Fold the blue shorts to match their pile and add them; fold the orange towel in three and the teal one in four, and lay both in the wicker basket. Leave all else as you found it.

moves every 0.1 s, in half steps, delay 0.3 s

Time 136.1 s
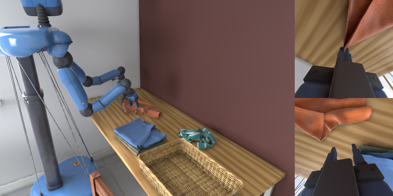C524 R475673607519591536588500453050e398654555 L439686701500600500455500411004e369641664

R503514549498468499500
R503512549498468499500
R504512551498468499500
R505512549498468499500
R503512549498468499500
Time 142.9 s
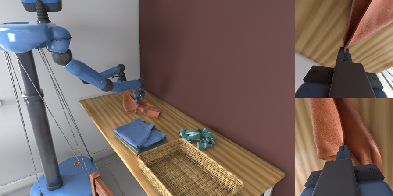C524 R476688656483594530586500551003e425619587 L439677701500600500455500411004e369631664

R500460500e502458501 L500460500e500460500
R500458500e500458500 L498458499e500460500
R498458499e500458500 L498458499e500460500
R498458499e500458500 L498458499e500460500
R498460499e502458501 L500458500e500460500
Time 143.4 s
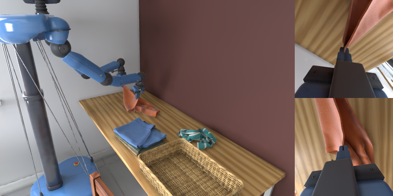C524 R476675656483594530586500551003e425607587 L439664701500600500455500411004e370619664

R500460500e502458501 L500460500e500460500
R500460500e502458501 L500460500e500460500
R500460500e502458501 L500460500e500460500
R499460498e500458500 L501460498e500460500
R499458498e500458500 L501458498e500458500
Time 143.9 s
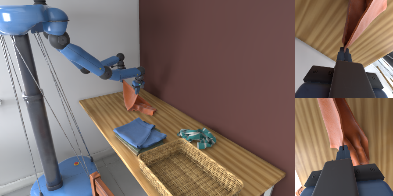C524 R476664656483594530586500551003e425596587 L439653701500600500455500411004e370608664

R500462500e501456502 L498462499e498458499
R500472500e503456503 L498472499e498462499
R498484499e501472502 L498484499e498478499
L500494500
R500498500
